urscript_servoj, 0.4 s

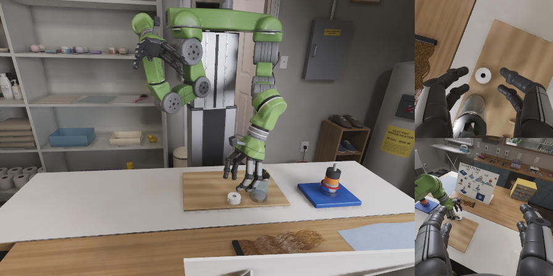R joints 67 -22 81 111 131 -150 132, 378 -345 411, 89 11 -45, 19 -97 15, 126, tips 18 -74 147, 18 74 147, -18 74 147, -18 -74 147. L joints -28 25 51 27 52 -109 75, 579 -152 79, 5 -36 -93, -99 -17 1, 55, tips 18 36 146, 18 -36 146, -18 -36 146, -18 36 146. Torso joints 716. Base. Camera 1125 -434 468, -88 29 -38, 30 95 3
servoj([1.1703, -0.3883, 1.4210, 1.9358, 2.2919, -2.6206, 2.2982]) # right
rq_move(0) # right
set_thumb([0.018, -0.074, 0.147]) # right
set_index([0.018, 0.074, 0.147]) # right
set_middle([-0.018, 0.074, 0.147]) # right
set_ring([-0.018, -0.074, 0.147]) # right
servoj([-0.4912, 0.4346, 0.8817, 0.4777, 0.9043, -1.9017, 1.3030]) # left
rq_move(143) # left
set_thumb([0.018, 0.036, 0.146]) # left
set_index([0.018, -0.036, 0.146]) # left
set_middle([-0.018, -0.036, 0.146]) # left
set_ring([-0.018, 0.036, 0.146]) # left
set_torso([0.716])
set_base([0.000, 0.000, 0.0000])

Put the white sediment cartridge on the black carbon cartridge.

servoj([1.1689, -0.3863, 1.4195, 1.9341, 2.2899, -2.6200, 2.2970]) # right
servoj([-0.4993, 0.4557, 0.8279, 0.4746, 0.8748, -1.8455, 1.2747]) # left
rq_move(142) # left
set_base([0.000, 0.000, -0.0001])
